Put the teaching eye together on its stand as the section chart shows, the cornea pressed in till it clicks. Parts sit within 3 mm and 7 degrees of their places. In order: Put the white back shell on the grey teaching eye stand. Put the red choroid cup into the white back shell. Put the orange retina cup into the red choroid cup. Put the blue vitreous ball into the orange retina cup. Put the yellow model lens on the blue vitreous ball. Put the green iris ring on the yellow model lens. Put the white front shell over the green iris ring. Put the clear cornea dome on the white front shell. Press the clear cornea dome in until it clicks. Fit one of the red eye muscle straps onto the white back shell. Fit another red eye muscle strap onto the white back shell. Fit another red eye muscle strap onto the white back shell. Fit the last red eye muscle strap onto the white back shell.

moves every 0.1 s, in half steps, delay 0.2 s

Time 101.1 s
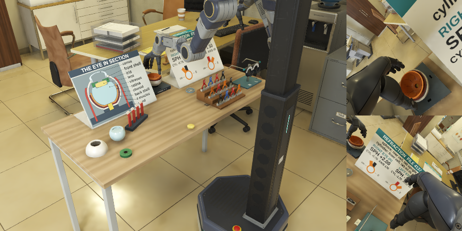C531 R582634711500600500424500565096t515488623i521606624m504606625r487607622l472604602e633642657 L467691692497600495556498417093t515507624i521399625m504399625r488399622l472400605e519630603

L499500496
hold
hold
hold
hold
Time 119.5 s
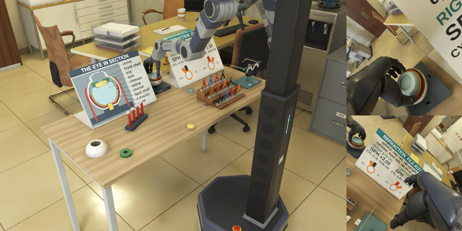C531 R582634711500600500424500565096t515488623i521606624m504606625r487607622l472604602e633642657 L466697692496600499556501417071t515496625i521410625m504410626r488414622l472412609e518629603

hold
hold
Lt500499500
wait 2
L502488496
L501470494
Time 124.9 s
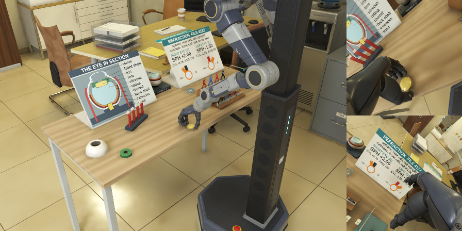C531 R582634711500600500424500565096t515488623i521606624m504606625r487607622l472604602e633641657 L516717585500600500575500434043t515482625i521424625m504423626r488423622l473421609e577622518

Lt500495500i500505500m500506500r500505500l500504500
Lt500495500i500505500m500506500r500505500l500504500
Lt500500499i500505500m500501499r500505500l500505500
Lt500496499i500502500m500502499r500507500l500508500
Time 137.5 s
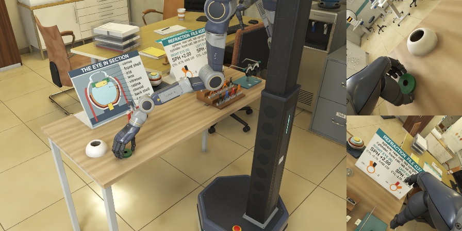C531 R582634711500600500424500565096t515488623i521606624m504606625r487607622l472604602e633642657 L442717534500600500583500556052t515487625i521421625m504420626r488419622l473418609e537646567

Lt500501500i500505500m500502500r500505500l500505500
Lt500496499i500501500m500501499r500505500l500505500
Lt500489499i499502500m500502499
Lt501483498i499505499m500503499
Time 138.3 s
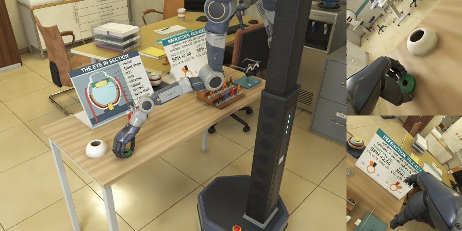C531 R582634711500600500424500565096t515488623i521606624m504606625r487607622l472604602e633642657 L442717534500600500583500556046t516484624i521423625m503422626r488428622l473427609e537646567

hold
L503480500
L504458505500502500500
L506442518500510500500
L512436536500518500500
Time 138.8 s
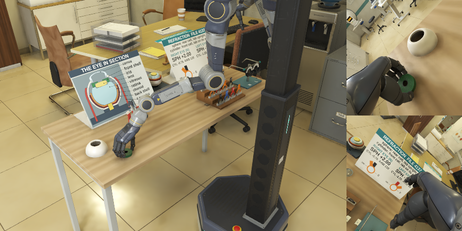C531 R582634711500600500424500565096t515488623i521606624m504606625r487607622l472604602e633642657 L442714534500600499583500556046t515484624i521424626m503423626r488430622l473428609e539646567

L519440560500524500500
L525450578502526499500
L527462591502528499500
L529472597502528499500
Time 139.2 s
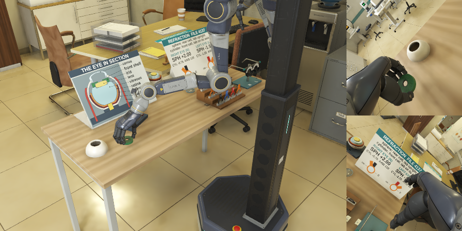C531 R582634711500600500424500565096t515488623i521606624m504606625r487607622l472604602e633642657 L444703542500600499589501546046t515484624i521424626m503423626r488430622l473428609e546647563

L531478599502528499500
L529480597500528500500
L529482597500528500500
L529482597502528499500
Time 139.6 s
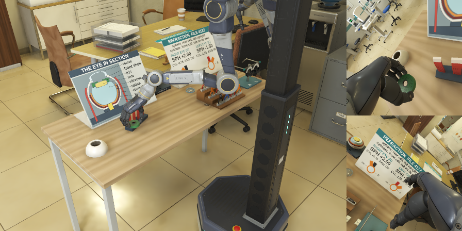C531 R582634711500600500424500565096t515488623i521606624m504606625r487607622l472604602e633641657 L451695566500600499597500523046t515484624i521424626m503423626r488430622l473428609e554645555

L529480597502528499500
L531480599502526499500
L531480599503526500500
L529480597501528502500
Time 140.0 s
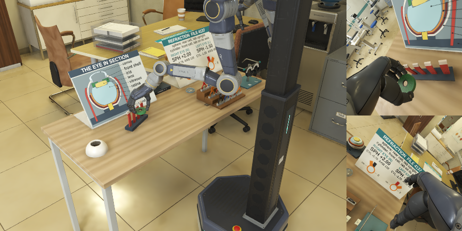C531 R582634711500600500424500565096t515488623i521606624m504606625r487607622l472604602e633641657 L456692585500600499600500505046t515484624i521424626m503423626r488430622l473428609e554645553

L529480597500528500500
L529480597502528499500
L529480597502528499500
L529480597500528500500
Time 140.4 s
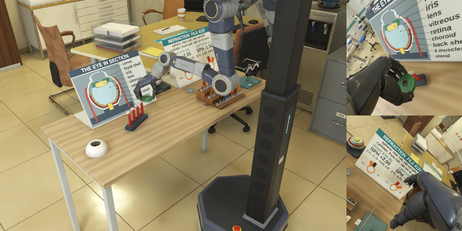C531 R582634711500600500424500565096t515488623i521606624m504606625r487607622l472604602e633642657 L464687610500600500598500481046t515484624i521424626m503423626r488430622l473428609e548646555

L529478597500528500500
L528480596502528499500
L527480597502528499500
L525482598500528500500
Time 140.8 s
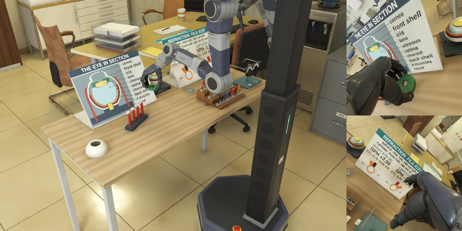C531 R582634711500600500424500565096t515488623i521606624m504606625r487607622l472604602e633642657 L469683630500600499593500463046t515484624i521424626m503423626r488430622l473428609e543647561

L519486600500528500500e473492562
L513490602502528499500
L501494603503526500500
L489500600501526502500
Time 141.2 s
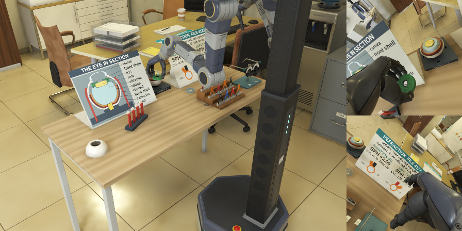C531 R582634711500600500424500565096t515488623i521606624m504606625r487607622l472604602e633642657 L474680652500600499583500444046t515484624i521424626m503423626r488430622l473428609e536646573

L479508597502528499500
L469514592503528500500
L467520584503524500500
L472526570503520500500
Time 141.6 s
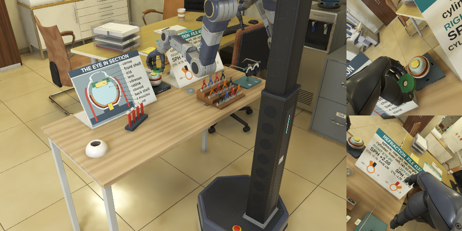C531 R582634711500600500424500565096t515488623i521606624m504606625r487607622l472604602e633642657 L472681678501600499567499426046t515484624i521424626m503423626r488430622l473428609e526638593

L480534547503514500500
L488538524501508502500
L494524505
hold
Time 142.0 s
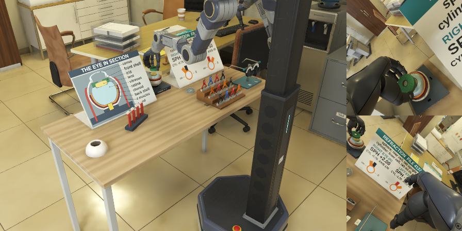C531 R582634711500600500424500565096t515488623i521606624m504606625r487607622l472604602e633642657 L467686692501600499557499418046t515484624i521424626m503423626r488430622l473428609e519631602

L499500496
hold
hold
L499504496503500500500
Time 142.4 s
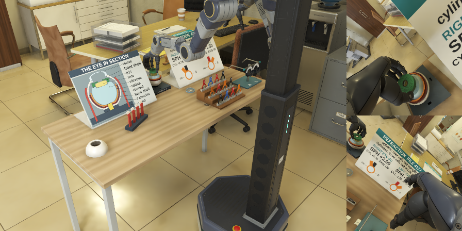C531 R582634711500600500424500565096t515488623i521606624m504606625r487607622l472604602e633642657 L466689693500600500556500417046t515484624i521424626m503423626r488430622l473428609e518629603

L498512494504500499500
L498514494
L499510496
L500508497
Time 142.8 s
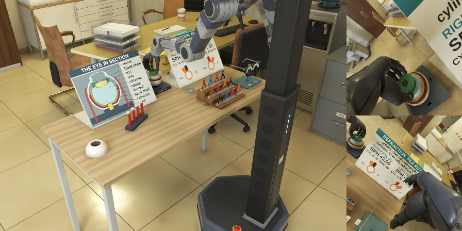C531 R582634711500600500424500565096t515488623i521606624m504606625r487607622l472604602e633642657 L466691693500600501556501417046t515484624i521424626m503423626r488430622l473428609e518630602

L500508497
hold
L500500497
hold
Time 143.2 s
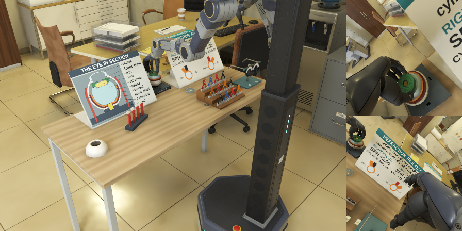C531 R582634711500600500424500565096t515488623i521606624m504606625r487607622l472604602e633642657 L466693693500600502556501417046t515484624i521424626m503423626r488430622l473428609e518629603

hold
hold
hold
hold
hold
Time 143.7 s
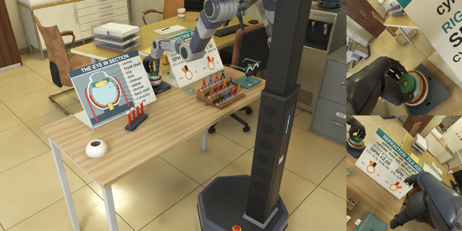C531 R582634711500600500424500565096t515488623i521606624m504606625r487607622l472604602e633642657 L466694693500600502556501417046t515484624i521424626m503423626r488430622l473428609e518629603

L501498494
hold
L500498497
hold
L500498497t500493499i500504499m501503499
Lt500501500i500501500m500501500
Lt500501500i500498500m500498500r500498500l500498500
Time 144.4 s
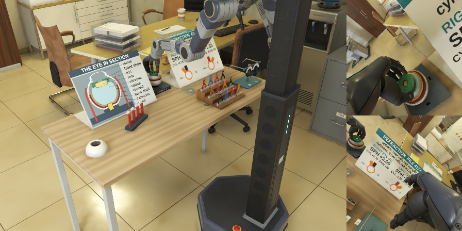C531 R582634711500600500424500565096t515488623i521606624m504606625r487607622l472604602e633642657 L466694693500600502556501417046t515485624i521424626m503423626r488430622l473428609e518629603

Lt500502500i500497500m500497500r500497500l500497500
Lt500503500i500496500m500496500r500495500l500495500
Lt500507500i500492500m500493500r500488500l500488500
Lt500514500i500485500m500486500r500480500l500483499
Lt500519500i500480500m500480500r500477500l500480496
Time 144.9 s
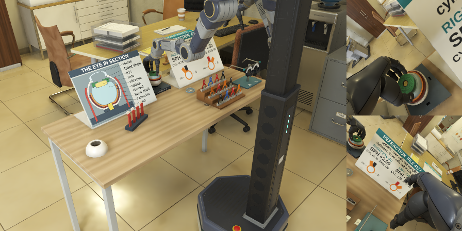C531 R582634711500600500424500565096t515488623i521606624m504606625r487607622l472604602e633642657 L466694693500600502556501417052t515488624i522421626m504420626r488426622l473425609e518629603

Lt500522496i500477496m500477497r500474497l500480492
hold
hold
Lt500503499l500496497
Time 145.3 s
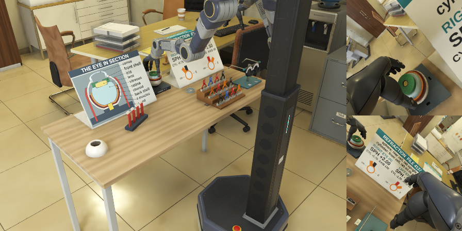C531 R582634711500600500424500565096t515488623i521606624m504606625r487607622l472604602e633642657 L466694693500600502556501417096t515513623i522395624m503394625r488394621l473399604e518629603

Lt500501500i500496498m501499500r500499500l499496497
hold
Lt500499500
hold
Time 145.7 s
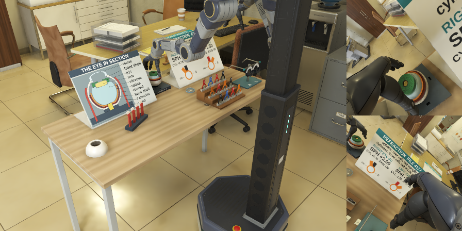C531 R582634711500600500424500565096t515488623i521606624m504606625r487607622l472604602e633642657 L466694693500600502556501417096t515517621i521394624m504390623r488389619l473396602e518629603

hold
Ll499496497
hold
hold
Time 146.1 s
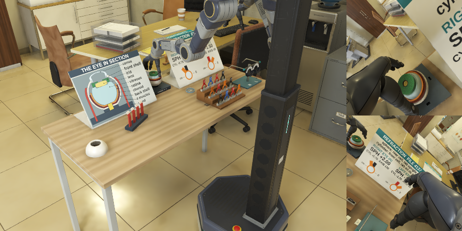C531 R582634711500600500424500565096t515488623i521606624m504606625r487607622l472604602e633642657 L466694693500600502556501417096t515516621i521394624m504389623r488389619l472395601e518629603

hold
Ll499496497
L500488497
L501468494
L510456480500496500500
L524452458500490500500
L536460434500484500500
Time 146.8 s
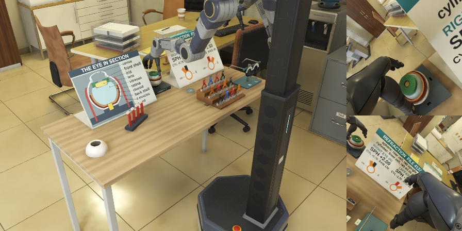C531 R582634711500600500424500565096t515488623i521606624m504606625r487607622l472604602e633642657 L466689692500600502556501417096t515516621i521394624m504389623r488389619l472393601e520632600

L543470414500480500500
L545482402499476498500
L539490397499476498500
L523498393499478498500
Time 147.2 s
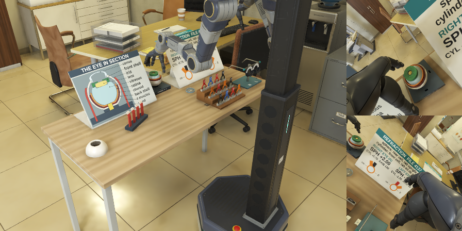C531 R582634711500600500424500565096t515488623i521606624m504606625r487607622l472604602e633642657 L474681677499600502566502425096t515516621i521394624m504389623r488389619l472393601e530642585

L505502392499478498500
L486506393499476498500
L467510395499476498500
L455512399500476500500
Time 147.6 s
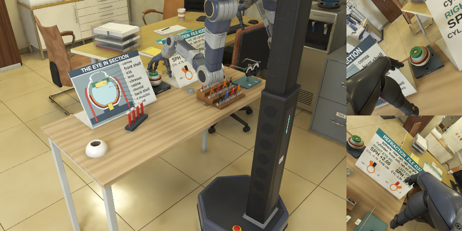C531 R582634711500600500424500565096t515488623i521606624m504606625r487607622l472604602e633642657 L478681657500600502577502436096t515516621i521394624m504389623r488389619l472393601e537646572

L447512405498476501500
L443512408497478500500
L441514409499478498500
L443514408500476500500
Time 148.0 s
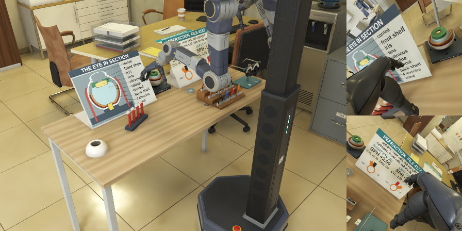C531 R582634711500600500424500565096t515488623i521606624m504606625r487607622l472604602e633642657 L468683632500600502589501454096t515516621i521394624m504389623r488389619l472393600e543647562

L443514408500476500500
L443514408500478500500i500496498
L443512408498478501500
L442512411498476501500
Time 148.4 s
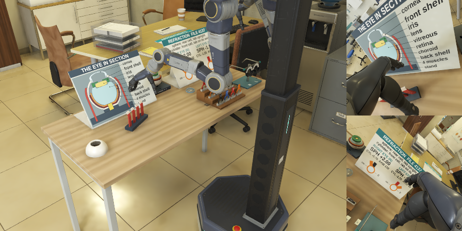C531 R582634711500600500424500565096t515488623i521606624m504606625r487607622l472604602e633642657 L456686615500600502595500468096t515516621i521394624m504389623r488389619l472393600e544647561

L442512411498476501500
L443514408500476500500
L443514408500476500500
L443512408498478501500
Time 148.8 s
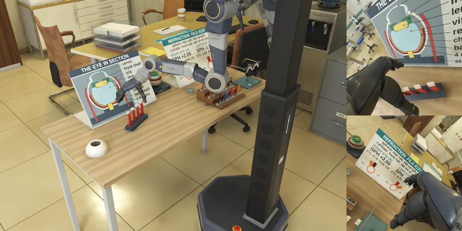C531 R582634711500600500424500565096t515488623i521606624m504606625r487607622l472604602e633642657 L443689595500600501599500485096t515516621i521394624m504389623r488389619l472393600e542647564

L443512408498478501500
L444512410498476501500
L444512410498476501500
L442512411498476501500
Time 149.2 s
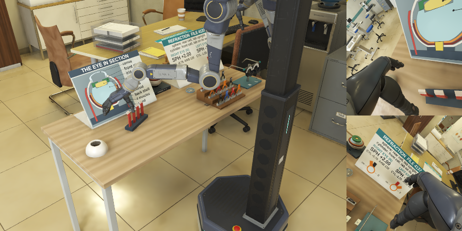C531 R582634711500600500424500565096t515488623i521606624m504606625r487607622l472604602e633642657 L428693573500600501600500505096t515516621i521394624m504389623r488389619l472393600e531645570

L444514410498478501500
L446518413498478501500
L450520422498480501500e430472502
L462526441498484501500
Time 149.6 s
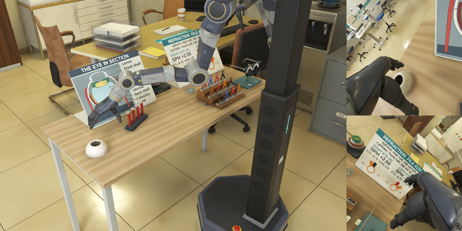C531 R582634711500600500424500565096t515488623i521606624m504606625r487607622l472604602e633642657 L417696555500600501598500520096t515516621i521394624m504389623r488389619l472393600e519642572

L477534462498490501500
L490528480
L497512492
hold
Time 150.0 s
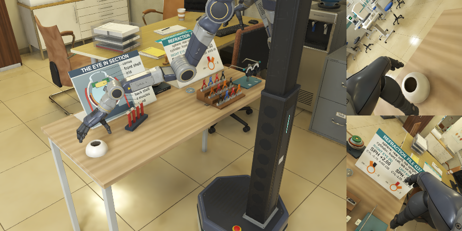C531 R582634711500600500424500565096t515488623i521606624m504606625r487607622l472604602e633642657 L408703541500600500595499532096t515516621i521394624m504389623r488389619l472392600e506637571

hold
hold
hold
L501500502
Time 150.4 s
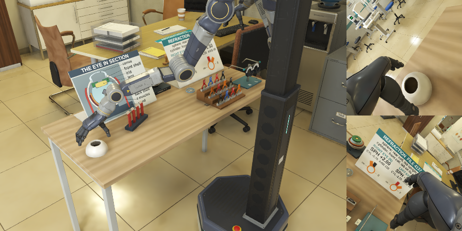C531 R582634711500600500424500565096t515488623i521606624m504606625r487607622l472604602e633642657 L408704541500600500595500532096t515516621i521394624m504389623r488389619l472392600e506637570

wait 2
L503498500
Ll500499499
hold
L502510499i500496498
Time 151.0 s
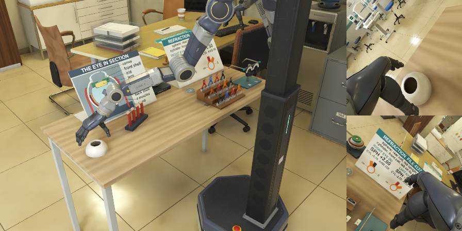C531 R582634711500600500424500565096t515488623i521606624m504606625r487607622l472604602e633642657 L408704541500600500595500532096t515516621i521394624m504389623r488389619l472392600e506637571

L503530500l499497498
L503540500
L502544499
L502540499
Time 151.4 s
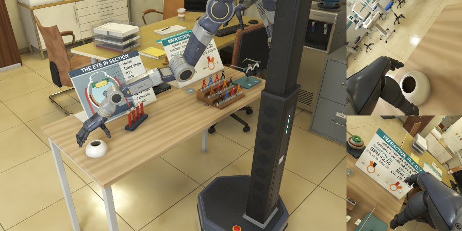C531 R582634711500600500424500565096t515488623i521606624m504606625r487607622l472604602e633642657 L408707541500600500595500532096t515516621i521394624m504389623r488389619l472393601e505636570

L503530498l500499499
L502518499
hold
Ll499497498
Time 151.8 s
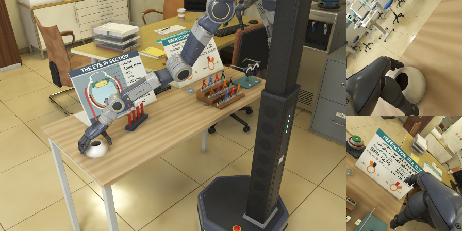C531 R582634711500600500424500565096t515488623i521606624m504606625r487607622l472604602e633642657 L408716541500600500595500532096t515516621i521394624m504389623r488389619l472392600e502635568

hold
hold
Lt500496502i500506501m500505502r500505502l500507504
hold
